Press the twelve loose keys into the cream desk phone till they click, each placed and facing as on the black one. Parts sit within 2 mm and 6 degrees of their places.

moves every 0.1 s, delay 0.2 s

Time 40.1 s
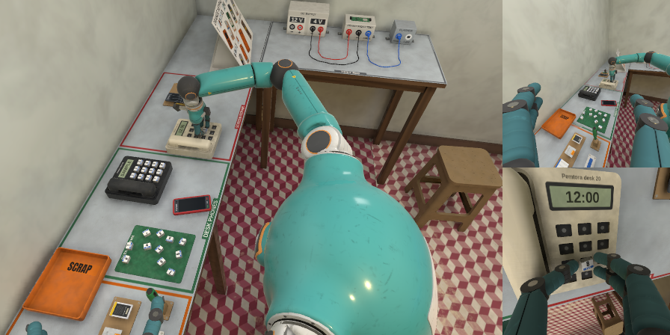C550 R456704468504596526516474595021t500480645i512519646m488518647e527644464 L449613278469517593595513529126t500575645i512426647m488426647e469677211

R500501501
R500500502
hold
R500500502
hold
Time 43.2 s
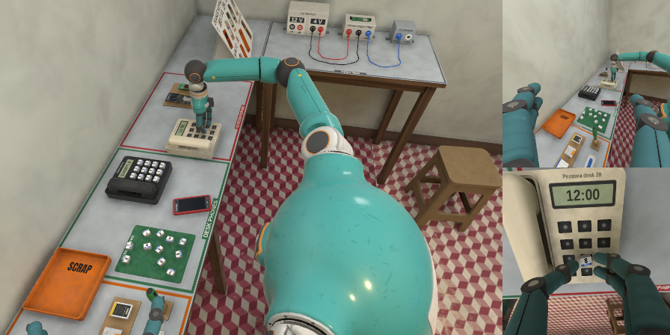C550 R457702469500600500516500599021t500481645i512519646m488518647e532643465 L449613278469517593595513529126t500575645i512426647m488426647e469677211

R499504496515500497500
R500505498509500498500
R500505500
R500503502501500500500e500497500
hold
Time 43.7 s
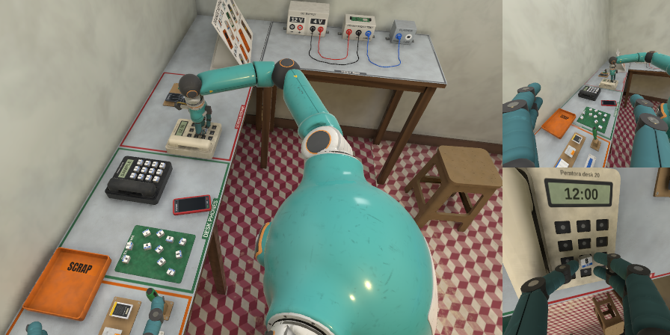C550 R457703468504597525516475595021t500481645i512519646m488518647e528643464 L449613278469517593595513529126t500575645i512426647m488426647e469677211

R499500502
R498500502
hold
R498500501
hold
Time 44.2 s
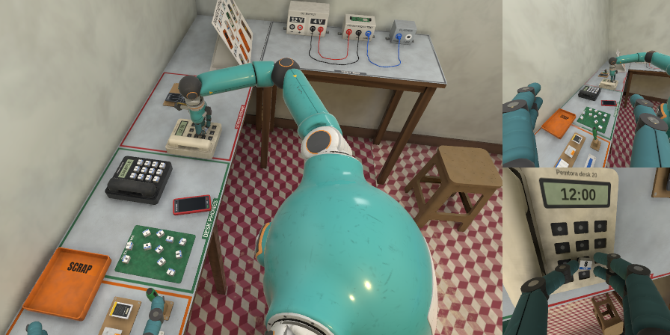C550 R457704469504597526516474595021t500481645i512519646m488518647e528643464 L449613278469517593595513529126t500575645i512426647m488426647e469677211

hold
R499500499
R499500498
R500497498
R501494499499500500500
